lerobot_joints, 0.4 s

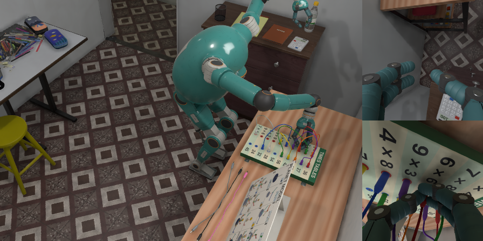R joints 119 54 -96 85 78 -98 30, 596 -272 814, 7 -55 -83, 91 39 -18, 0, tips 0 -4 143, 12 2 144, -12 11 147. L joints 150 132 -79 123 -63 94 -150, 366 403 1078, 46 -21 -86, -89 -6 -46, 22, tips 0 20 145, 12 -19 146, -12 -19 147. Torso joints 358. Base. Camera 627 -1576 2193, -33 61 -72, 88 48 0
{"right_j1.pos": 118.8, "right_j2.pos": 54.0, "right_j3.pos": -96.1, "right_j4.pos": 84.8, "right_j5.pos": 77.7, "right_j6.pos": -97.7, "right_j7.pos": 30.4, "right_grip.pos": 0, "right_thumb_x.pos": 0.0, "right_thumb_y.pos": -4.4, "right_thumb_z.pos": 143.3, "right_index_x.pos": 11.5, "right_index_y.pos": 1.8, "right_index_z.pos": 144.0, "right_middle_x.pos": -11.5, "right_middle_y.pos": 11.3, "right_middle_z.pos": 147.3, "left_j1.pos": 150.0, "left_j2.pos": 131.7, "left_j3.pos": -79.4, "left_j4.pos": 122.9, "left_j5.pos": -63.4, "left_j6.pos": 94.0, "left_j7.pos": -150.4, "left_grip.pos": 17, "left_thumb_x.pos": 0.0, "left_thumb_y.pos": 20.2, "left_thumb_z.pos": 145.3, "left_index_x.pos": 11.5, "left_index_y.pos": -18.9, "left_index_z.pos": 146.3, "left_middle_x.pos": -11.5, "left_middle_y.pos": -19.0, "left_middle_z.pos": 146.7, "t1.pos": 357.7, "forward.pos": 0.0, "left.pos": 0.0, "turn_left.pos": 0.0}

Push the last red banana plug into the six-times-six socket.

{"right_j1.pos": 118.3, "right_j2.pos": 53.6, "right_j3.pos": -96.2, "right_j4.pos": 84.3, "right_j5.pos": 78.2, "right_j6.pos": -97.6, "right_j7.pos": 29.8, "right_grip.pos": 0, "right_thumb_x.pos": 0.0, "right_thumb_y.pos": 0.9, "right_thumb_z.pos": 140.4, "right_index_x.pos": 11.5, "right_index_y.pos": -1.5, "right_index_z.pos": 142.4, "right_middle_x.pos": -11.5, "right_middle_y.pos": 4.4, "right_middle_z.pos": 144.3, "left_j1.pos": 150.0, "left_j2.pos": 131.5, "left_j3.pos": -79.3, "left_j4.pos": 122.8, "left_j5.pos": -63.4, "left_j6.pos": 94.1, "left_j7.pos": -150.3, "left_grip.pos": 17, "left_thumb_x.pos": 0.0, "left_thumb_y.pos": 20.0, "left_thumb_z.pos": 145.9, "left_index_x.pos": 11.5, "left_index_y.pos": -18.3, "left_index_z.pos": 146.5, "left_middle_x.pos": -11.5, "left_middle_y.pos": -19.4, "left_middle_z.pos": 146.8, "t1.pos": 357.2, "forward.pos": 0.0, "left.pos": -0.2, "turn_left.pos": 0.0}
